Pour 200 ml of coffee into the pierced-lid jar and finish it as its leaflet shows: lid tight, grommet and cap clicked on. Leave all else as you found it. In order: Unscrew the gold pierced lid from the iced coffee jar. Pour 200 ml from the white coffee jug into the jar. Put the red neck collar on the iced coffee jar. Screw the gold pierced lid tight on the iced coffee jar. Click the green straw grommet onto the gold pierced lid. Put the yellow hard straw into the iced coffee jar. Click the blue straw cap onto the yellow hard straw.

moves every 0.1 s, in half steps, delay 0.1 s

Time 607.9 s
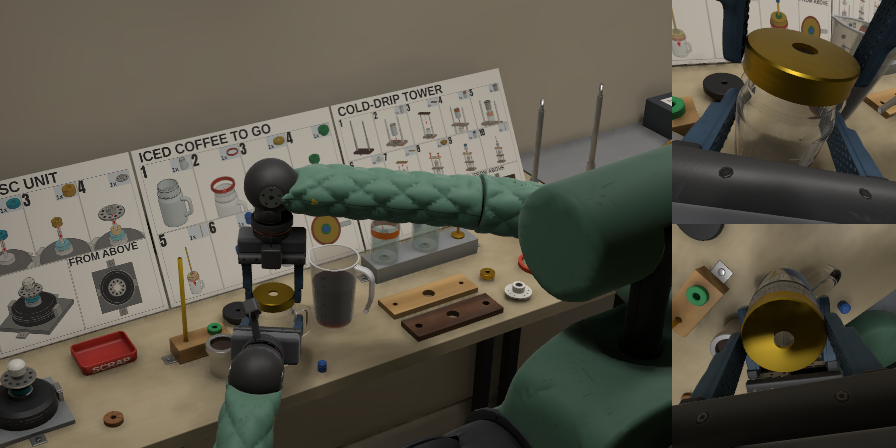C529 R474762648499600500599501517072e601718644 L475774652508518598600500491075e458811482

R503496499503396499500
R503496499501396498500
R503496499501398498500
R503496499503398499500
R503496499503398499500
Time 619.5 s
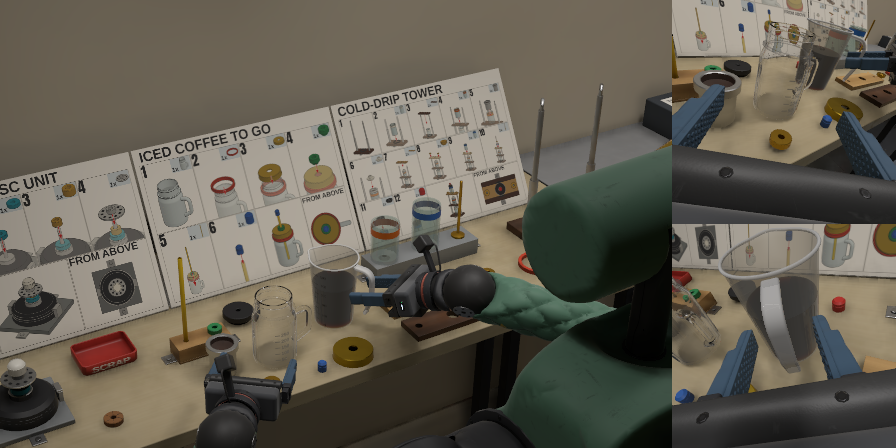C529 R512772671418531548550500587052e677776612 L470771618516508598599500484103e444806445

R508496495500498500500
hold
hold
hold
R499496497500500500460
R499496497500500500460
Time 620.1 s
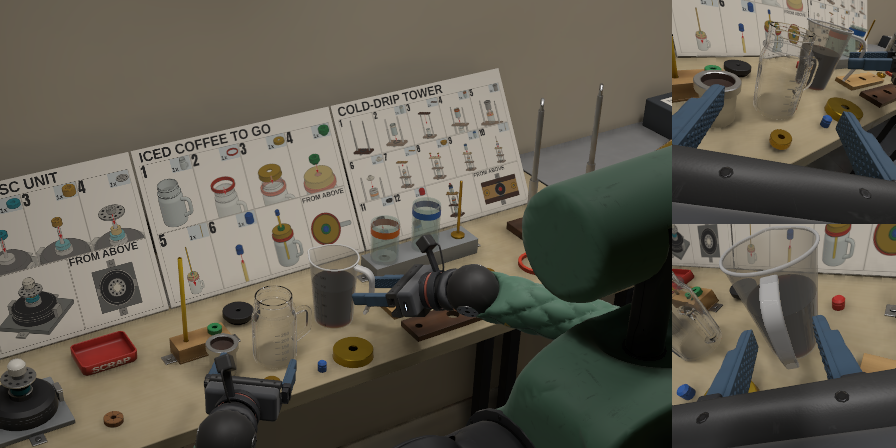C529 R513772671417531547549500587052e678775612 L470771618516508598599500484103e444806445

R499496497500500500460
R499498497500500500465
hold
hold
hold
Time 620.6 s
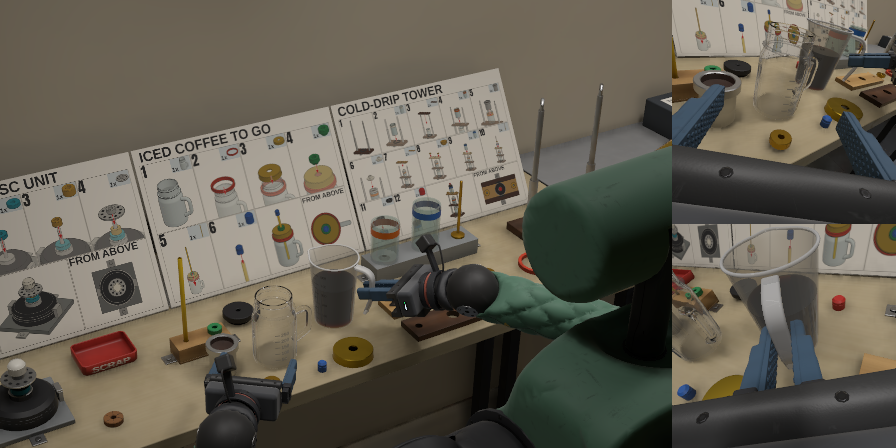C529 R513772671417531547549500587014e678775612 L470771618516508598599500484103e444806445

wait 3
R502472494501500498500
R502444489499498494500
R504424474495494485500e501434546
R509428456491490477500e500420552
R509432444489488472500e493420552
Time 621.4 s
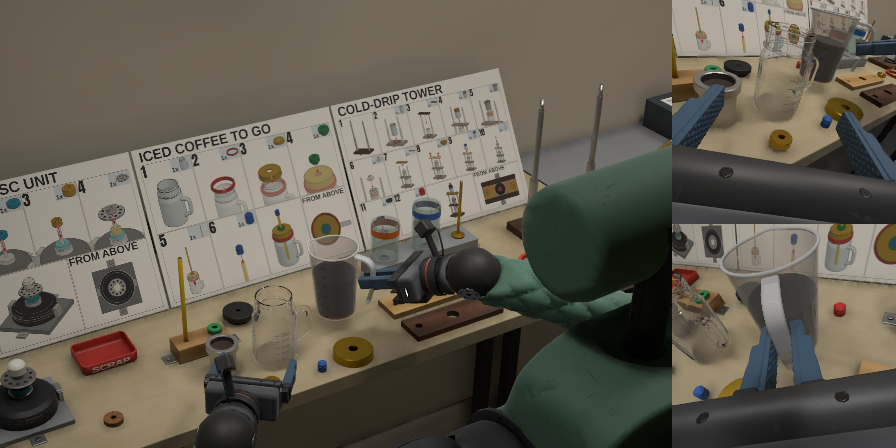C529 R513762667419540543547499589014e679763620 L470771618516508598599500484103e444806445

R504442441489488469500e480430549
R499450442488488466500
R491458444487488468500
R481464448489486469500
R474468448487486468500
